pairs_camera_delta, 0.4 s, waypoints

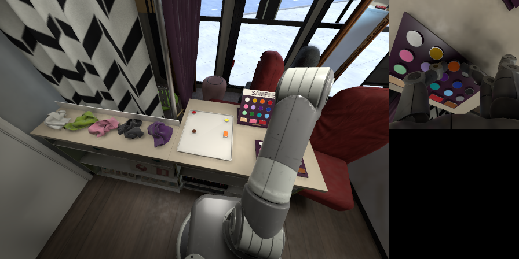R 525 96 865, 1 62 78, 92 -32 24, 27, tips 0 -27 176, 30 112 168, 0 24 177, -30 113 166. Base. Camera 772, 0 -62 -78

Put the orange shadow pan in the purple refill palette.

position x=+0 y=+0 z=+0 rotation rx=+0.1 ry=+0.1 rz=+0.0 grip=+7 thumb thumb_x=+0 thumb_y=-4 thumb_z=+0 index index_x=+0 index_y=+1 index_z=+0 middle middle_x=+0 middle_y=+4 middle_z=+0 ring ring_x=+0 ring_y=+0 ring_z=+0
